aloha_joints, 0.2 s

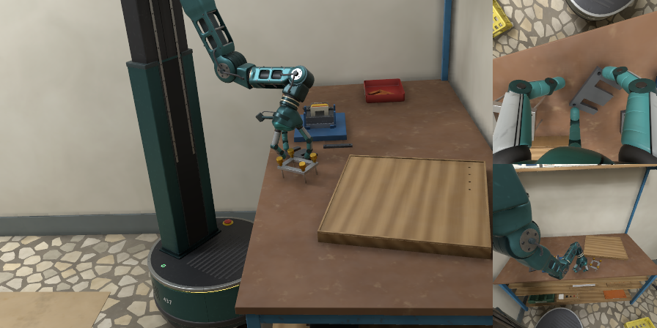R joints -8 17 76 -39 -105 -77, 462 -13 28, 0 1 -100, 19 98 0, 76, tips 0 -26 148, 49 28 152, -49 28 152. Torso joints 720. Base. Camera 1498 -1322 774, -62 66 -42, 76 65 -10
[-0.138, 0.305, 1.324, -0.674, -1.829, -1.349, 0.52, 0.000, -0.026, 0.148, 0.049, 0.028, 0.152, -0.049, 0.028, 0.152, 0.720, 0.000, 0.000, 0.000]

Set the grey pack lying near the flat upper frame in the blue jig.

[-0.137, 0.302, 1.376, -0.682, -1.865, -1.381, 0.41, 0.000, -0.024, 0.147, 0.018, 0.010, 0.146, -0.019, 0.011, 0.146, 0.720, 0.000, 0.000, 0.000]
